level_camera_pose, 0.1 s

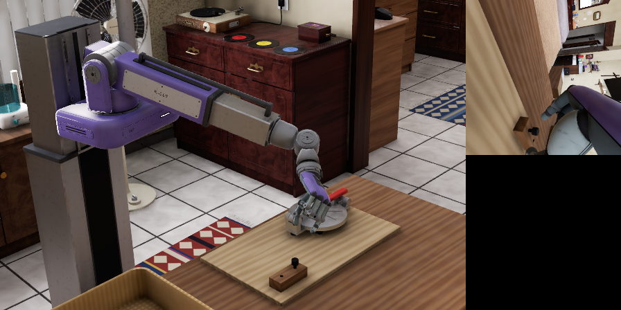R 152 945 1624, -50 75 -44, 64 -3 -77, 26, tips 15 17 122, 15 79 123, 6 36 87, -9 31 79, -18 32 70. Base. Camera 1054, -2 41 91, 100 4 0
R538736656450575456564497423026t500500500i500500500m500500500r500500500l500500500 B500500500

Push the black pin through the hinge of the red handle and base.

R534738644440563450563498422022t500501500i500495500m500501500r500500499l500501500
